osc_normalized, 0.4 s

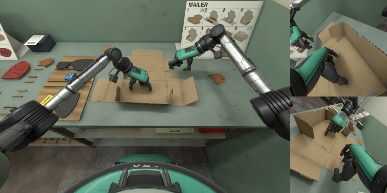R 568 -178 59, 0 9 -100, 5 99 9, 31, tips 16 15 107, 16 78 107, 6 43 74, -10 41 66, -21 39 60. L 474 22 16, 1 -1 -100, 7 100 -1, 60, tips 16 6 124, 15 -95 125, 6 -44 73, -9 -41 64, -21 -39 58. Base. Head 0 50. Camera 119 0 479, 55 0 -83, 0 -100 0

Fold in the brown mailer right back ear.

[0.030, -0.010, -0.313, 0.000, 0.000, 0.000, 0.36, 0.000, 0.000, 0.000, 0.000, 0.000, 0.000, 0.000, 0.000, 0.000, 0.000, 0.000, 0.000, 0.000, 0.000, 0.000, 0.000, 0.000, 0.000, 0.000, 0.000, 0.000, -0.18, 0.000, 0.000, 0.000, 0.000, 0.000, 0.000, 0.000, 0.000, 0.000, 0.000, 0.000, 0.000, 0.000, 0.000, 0.000, 0.000, 0.000, 0.000, 0.000, 0.000]
